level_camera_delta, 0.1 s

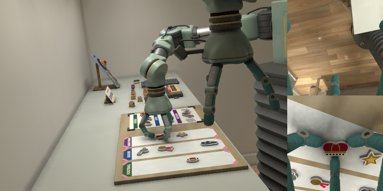R 14 415 1168, 0 100 0, 99 0 -13, 43, tips 0 -30 132, 26 15 132, -26 14 132. L 150 194 678, 0 100 0, -33 0 95, 142, tips 0 82 147, 71 -41 147, -71 -41 147. Base. Camera 1251, -3 22 98, 99 11 0

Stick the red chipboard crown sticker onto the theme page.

R500505500500500500500t500500500i500500500m500500500 L500500500 B500500500
